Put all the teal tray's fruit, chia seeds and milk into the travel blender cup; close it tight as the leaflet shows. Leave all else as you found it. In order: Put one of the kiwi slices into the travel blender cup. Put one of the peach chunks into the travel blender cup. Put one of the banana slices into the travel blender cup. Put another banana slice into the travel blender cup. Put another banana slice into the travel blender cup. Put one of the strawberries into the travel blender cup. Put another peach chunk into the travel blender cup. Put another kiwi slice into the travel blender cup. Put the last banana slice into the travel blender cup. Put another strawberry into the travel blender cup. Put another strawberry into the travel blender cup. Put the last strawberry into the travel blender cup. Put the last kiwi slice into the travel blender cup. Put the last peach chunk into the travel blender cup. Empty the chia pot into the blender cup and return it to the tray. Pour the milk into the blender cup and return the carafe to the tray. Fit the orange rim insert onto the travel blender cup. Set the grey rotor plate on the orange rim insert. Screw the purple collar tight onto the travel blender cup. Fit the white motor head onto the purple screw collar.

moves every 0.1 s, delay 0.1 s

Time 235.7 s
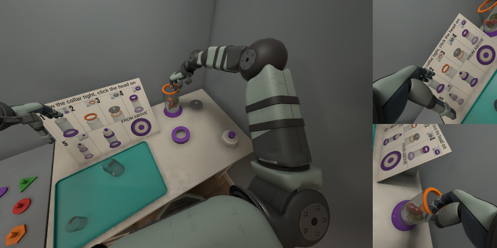C554 R488609384500600500408500538006t513528604i520547605m506546606r491536547e543537316 L399579301500600500535500406081t513510603i518411604m503411605r489410602e390530215 E480554

hold
hold
hold
hold
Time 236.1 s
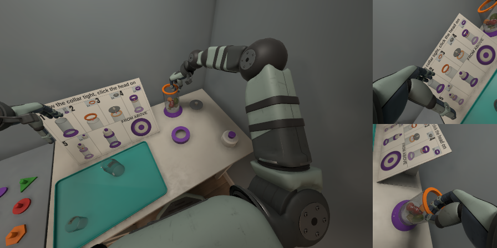C554 R488609384500600500408500538006t513528604i520547605m506546606r491536547e543537316 L399579301500600500535500406081t513510603i518411604m503411605r489410602e390530215 E480554

hold
hold
hold
hold
